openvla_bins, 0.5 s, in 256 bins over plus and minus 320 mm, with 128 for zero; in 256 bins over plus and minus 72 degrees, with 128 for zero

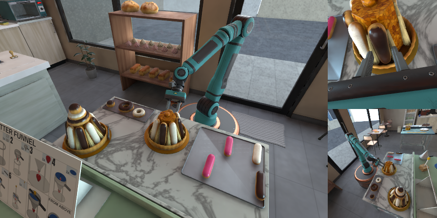R 42 21 898, -24 95 -20, -95 -19 24, 42. Camera 1444, 0 -78 -62

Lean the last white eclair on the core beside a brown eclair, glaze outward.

155 124 120 137 106 132 97
